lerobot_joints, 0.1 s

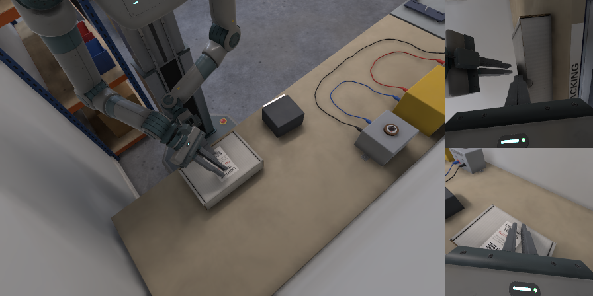R joints -18 10 -15 122 13 -54 -10, 463 -117 102, 66 34 -67, 45 -89 0, 12. L joints -1 2 -80 81 -83 -78 10, 373 -100 77, 98 -1 -17, -17 1 -98, 0. Torso joints 916. Base. Camera 818 -243 908, -46 19 -87, 60 79 -14
{"right_j1.pos": -17.9, "right_j2.pos": 9.8, "right_j3.pos": -14.7, "right_j4.pos": 121.7, "right_j5.pos": 12.6, "right_j6.pos": -54.4, "right_j7.pos": -10.4, "right_grip.pos": 10, "left_j1.pos": -1.4, "left_j2.pos": 2.1, "left_j3.pos": -80.3, "left_j4.pos": 80.7, "left_j5.pos": -83.3, "left_j6.pos": -78.1, "left_j7.pos": 9.6, "left_grip.pos": 0, "t1.pos": 916.2, "forward.pos": 0.0, "left.pos": 0.0, "turn_left.pos": 0.0}

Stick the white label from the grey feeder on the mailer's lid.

{"right_j1.pos": -17.7, "right_j2.pos": 8.9, "right_j3.pos": -15.8, "right_j4.pos": 117.8, "right_j5.pos": 12.0, "right_j6.pos": -50.9, "right_j7.pos": -11.1, "right_grip.pos": 10, "left_j1.pos": -1.4, "left_j2.pos": 2.1, "left_j3.pos": -80.3, "left_j4.pos": 80.7, "left_j5.pos": -83.2, "left_j6.pos": -78.1, "left_j7.pos": 9.6, "left_grip.pos": 0, "t1.pos": 916.2, "forward.pos": 0.0, "left.pos": 0.1, "turn_left.pos": 0.0}
